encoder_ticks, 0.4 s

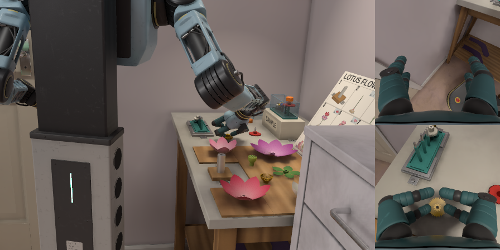R joints -51 23 32 117 82 -55 20, 294 -356 806, 56 43 -71, 60 -80 0, 6, tips 19 -12 106, 19 10 105, -19 19 109, -19 -19 109. L joints -47 -2 20 125 67 -54 14, 314 230 807, 67 -47 -57, -57 -82 0, 112, tips 19 66 131, 19 -66 131, -19 -66 131, -19 66 131. Torso joints 734. Base. Camera -1006 -428 1218, 95 15 -29, 17 -99 4
1463,2312,2408,3380,2984,1427,2270,6,19,-12,106,19,10,105,-19,19,109,-19,-19,109,1515,2023,2278,3467,2814,1436,2205,112,19,66,131,19,-66,131,-19,-66,131,-19,66,131,734,0,0,2048

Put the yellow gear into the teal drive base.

1478,2331,2392,3440,2930,1425,2370,6,19,-13,107,19,10,105,-19,10,104,-19,-11,104,1516,2023,2278,3467,2813,1436,2205,112,19,66,131,19,-66,131,-19,-66,131,-19,66,131,734,0,0,2048
